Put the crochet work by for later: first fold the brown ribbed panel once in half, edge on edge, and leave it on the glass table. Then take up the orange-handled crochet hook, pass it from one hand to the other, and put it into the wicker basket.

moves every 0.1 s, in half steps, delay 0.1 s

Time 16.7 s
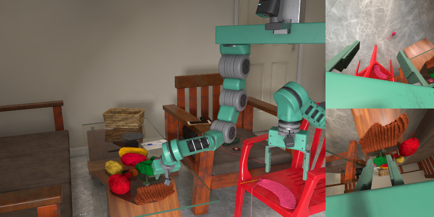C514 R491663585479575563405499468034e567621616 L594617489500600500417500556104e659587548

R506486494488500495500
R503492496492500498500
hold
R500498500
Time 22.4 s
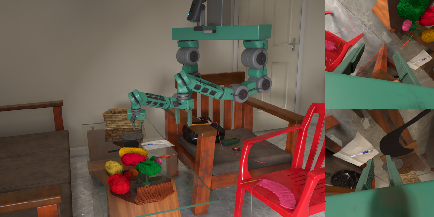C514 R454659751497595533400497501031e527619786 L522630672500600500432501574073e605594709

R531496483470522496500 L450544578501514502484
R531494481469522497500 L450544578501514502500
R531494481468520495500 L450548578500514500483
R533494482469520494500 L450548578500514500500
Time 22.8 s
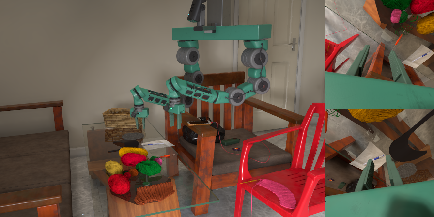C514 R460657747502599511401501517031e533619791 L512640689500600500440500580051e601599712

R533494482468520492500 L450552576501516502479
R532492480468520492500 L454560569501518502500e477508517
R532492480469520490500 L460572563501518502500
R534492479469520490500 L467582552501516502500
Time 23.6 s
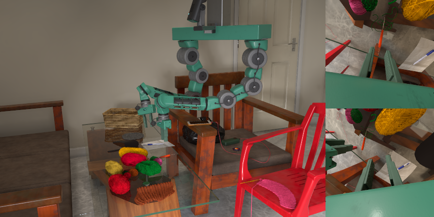C514 R474654738511593465411525539031e548620800 L496670712501600500459501591027e590605718

R524492485479512491500 L498568501501510502500
R516494491484508493500 L499548498
R510496494490506494500 L499532498499504503500
L499516498
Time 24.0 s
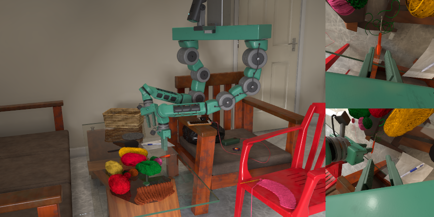C514 R478652736514587452417536542031e554619803 L496683713500600500465500593027e589607719

Re512464505
Re509466504
Re509466504
hold
L499508498
L496520493501498497500
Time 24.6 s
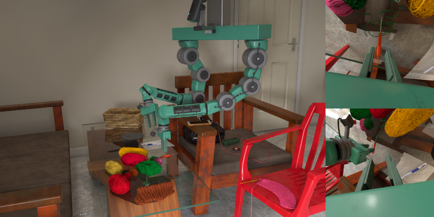C514 R479652736514586451417537542031e555619803 L496684713500600500465500594027e590608719

L494534490
L490540490
L494542494
L498532497
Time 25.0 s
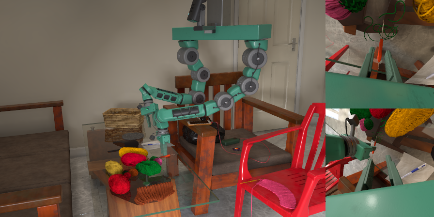C514 R479652736514586451417537542031e555619803 L495691711501600500465500594027e586607718

L500520500
hold
hold
hold
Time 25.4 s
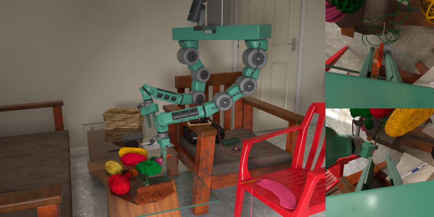C514 R479652736514586451417537542031e555619803 L494695711501600500465500594027e585607718

L500504500500500500490
L500504500500500500490
L500504500500500500490
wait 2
L500504500500500500478
hold
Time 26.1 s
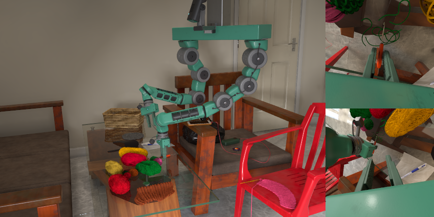C514 R479652736514586451417537542031e555619803 L494695711501600500465500594016e585607718

hold
hold
hold
hold
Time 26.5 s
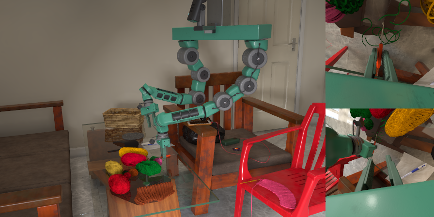C514 R479652736514586451417537542031e555619803 L494696711501600500465500594012e585607718

hold
hold
hold
hold
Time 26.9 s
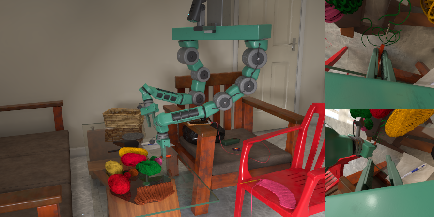C514 R479652736514586451417537542031e555619803 L494696711501600500465500594009e585607718

hold
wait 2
R505498497496504497500 L500482500
R512496493493508492500 L499464498
R519496489490514490500 L500442496
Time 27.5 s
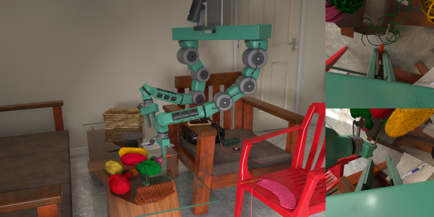C514 R479652735514586450418538543031e555619803 L494694711501600500465500594009e585608718

R524494485486516487500 L503428494500500500500
R529492482483520482500 L502424492508506502500
R531488478482524480500 L505434493517516502500
R533488477481526478500 L505440493524522503500
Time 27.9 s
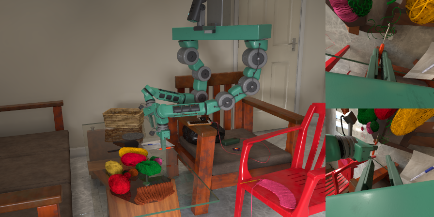C514 R484650732516579441427550547031e560618805 L494681710499600502466498594009e589607717

R533488477479524479500 L505442493527524503500
R533488477479524479500 L506440490530526504500
R534490479479524479500 L508438489530526504500
R531490478479524479500 L509438488529526502500
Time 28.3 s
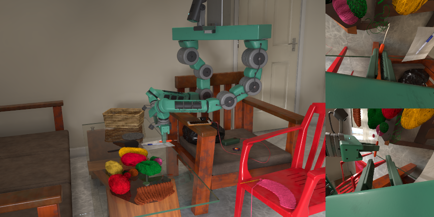C514 R491648728515567428445567551031e569615808 L496668708499598521483479596009e589605713

R531488478479526479500 L509440488527524503500
R531488481479526479500 L505446488523520504500
R531488481479524479500 L507454492520518503500
R529488482479524479500 L506466494514514501500
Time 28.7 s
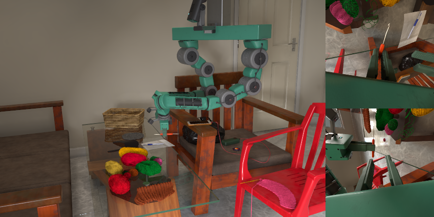C514 R497646723509554416466581548031e579611813 L497655706501592539500461592009e587600708

R526488481481524478500 L503478496510510501500
R522488481481524478500 L502490499
R517492481479526479500 L500496500
R514494481480524481500
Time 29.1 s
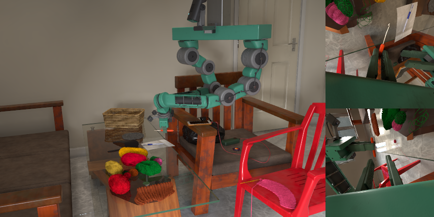C514 R503643719501541409487590541031e585605820 L498650705504588546507453588009e586598706

R517496477484520484500
R516500459491512491500
R517508447
R507510450
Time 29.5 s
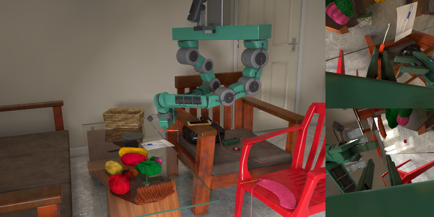C514 R506643713492531405503595531031e583602831 L498650705504589546507453588009e586598706

R499508466
R499506482
R502502495
hold
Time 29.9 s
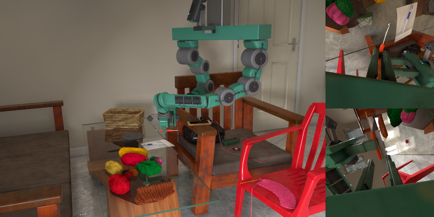C514 R507644705492531405502595531031e575606834 L498650705503589546507454588009e586598706

hold
hold
R499504487
R499508473
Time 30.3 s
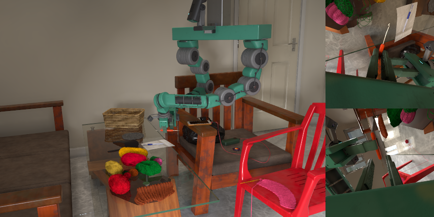C514 R507644705492531405502595531031e575606834 L498650705503589546507454588009e586598706

R496510463
R496508459e465528490
R498508467
R499506478 L500500500502500499500
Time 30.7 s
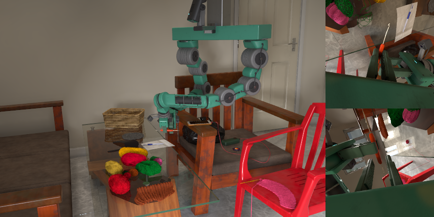C514 R507646699492531405502595531031e568610833 L498650705503589546507454588009e586598706

R499504489
hold
R500500500
R501500502499500498469
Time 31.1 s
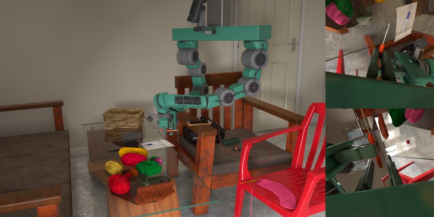C514 R506647695492531405502595531031e565612832 L498650705504588547507453588009e585598705

hold
R500500500
hold
hold
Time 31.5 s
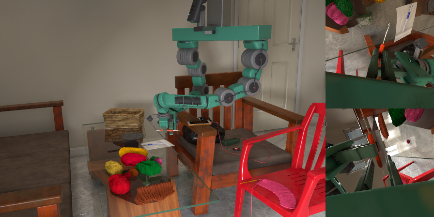C514 R506647696492530405503595530031e565612832 L498650705504588547507453588009e585598705

hold
hold
hold
hold
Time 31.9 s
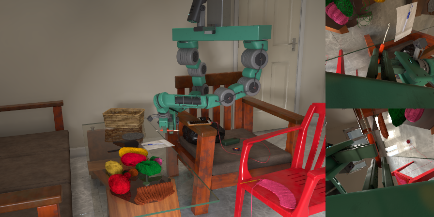C514 R506647696492531405503595530011e565612832 L498650705504588547507453588009e585598705

hold
hold
hold
L500500500501500502522
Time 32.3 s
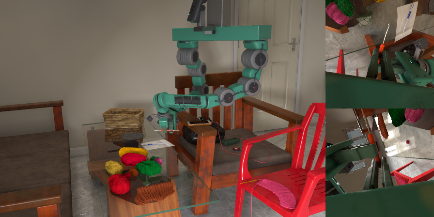C514 R506647695492531405502595531010e565612832 L498650705505589546507454588009e585598706

hold
hold
hold
hold
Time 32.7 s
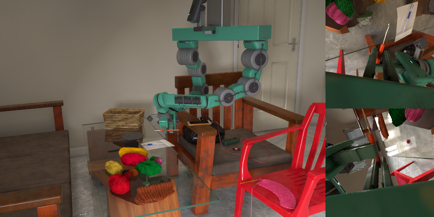C514 R506647696492530405503595530009e565612832 L498650705504589546507454588021e585598706

hold
hold
hold
L501494497
L500484491
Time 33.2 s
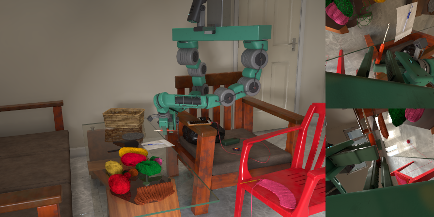C514 R506647696492530405503595530009e565612832 L498650705504588547507453588031e585598706

R496500509503500501500 L498470485
R489502522504500500500 L497458479
R482502542508502498500 L498446476
R475502562511502499500 L498436476
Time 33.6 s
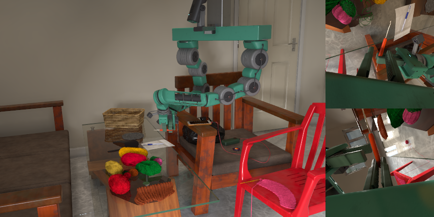C514 R505647699492533406503595533009e567611831 L498643701504588547507453588031e584596704

R468502579515502498500 L498436480
R460504593517502497500 L498444485
R457502599519502497500 L500458488
R455502605520502496500 L501468493
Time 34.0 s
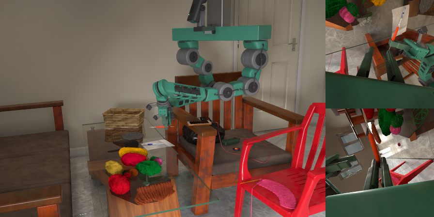C514 R498648716491543410505590542009e581607825 L498631697504588547507453588031e582590702

R456504607521502497500 L500480496
R456504607521502497500
R454504608521502497500
R453504606520500496500
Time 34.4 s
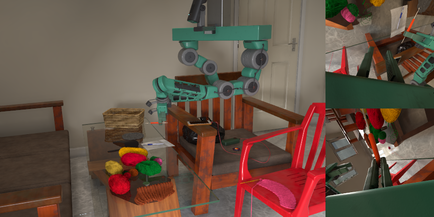C514 R489648739491555417508583555008e589606805 L498627696504588547507453588031e582587701

R454502608520500496500
R453502609521502497500
R454504610521502497500
R455504609521502497500
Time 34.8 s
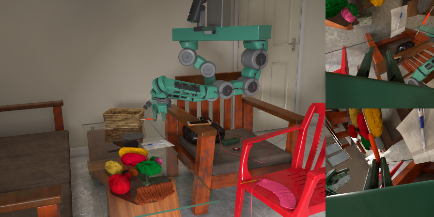C514 R481649758491565424510576564008e580610790 L498627696504588547507453588031e582587701

R454502610521502497500
R454500610521502497500
R454500608520502496500
R455502609521502497500
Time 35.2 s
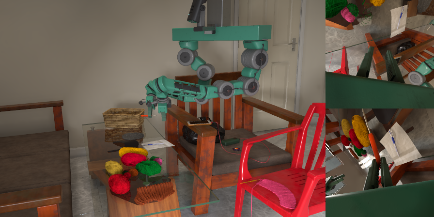C514 R471649784492576436513565575008e564613787 L498627696504588547507453588031e582587701

R454502610521502497500
R454500610523502496500
R454498610523502496500
R454498610521502497500
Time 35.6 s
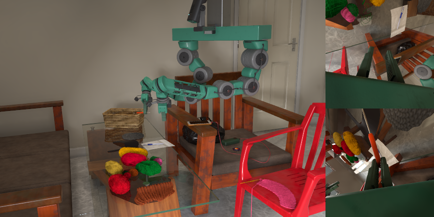C514 R462650807494585448516552584008e548614792 L498627696504588547507453588031e582587701

R454500610521502497500e434482541
R455498609521502497500
R454498610521502497500
R454500610521502497500
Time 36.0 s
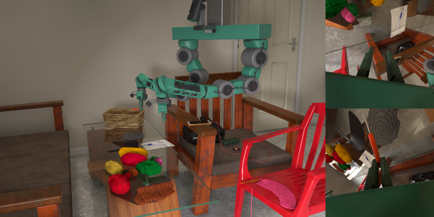C514 R453650830495592460518540590008e534610801 L498627696504588547507453588031e582586702

R454498610521502497500
R454496610522502499500
R455498609522502499500
R455498612526502497500
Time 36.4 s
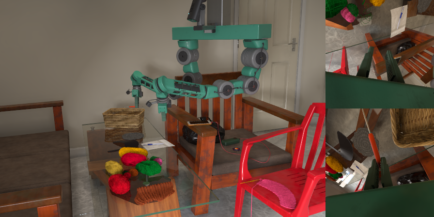C514 R444650853497597474520526594008e521609812 L498627697504588547507453588031e582586702

R455500609530504497500
R458502601535504497500
R460508597530502497500
R459514596518500499500
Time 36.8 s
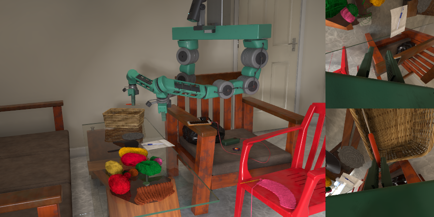C514 R437650873500600491523508597008e510608821 L497627697504588547507453588031e582586702

R460522589
R466530574
R475536546
R488536520503500501500
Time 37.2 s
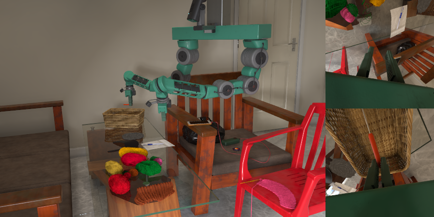C514 R430656892501600499523501597008e501603831 L497627697504588547507453588031e582586702

R496526505
hold
R496502500
hold
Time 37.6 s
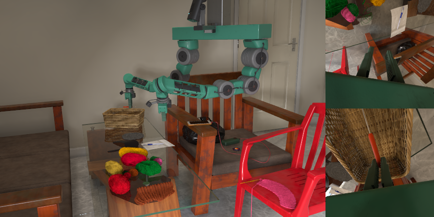C514 R429660894501600500523500597008e500602832 L498627696504588547507453588031e582586701

hold
R490508494
R482520492
R476536490501498502500
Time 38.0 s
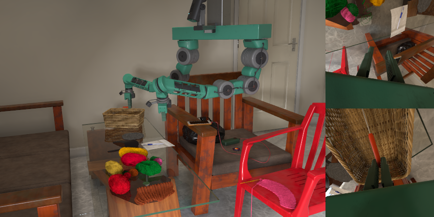C514 R428661893501600499523500597008e499602832 L498627696504588547507453588031e582586702

R476550490
R487568493
R494578497
R500580500
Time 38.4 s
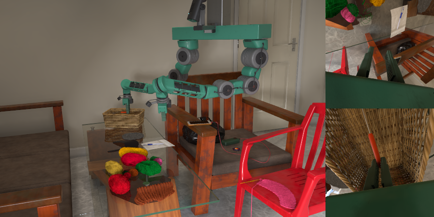C514 R424673892500600500522500597008e497601832 L498627696504588547507453588031e582586702

R500576500
R500566500
R500556500
R498540501
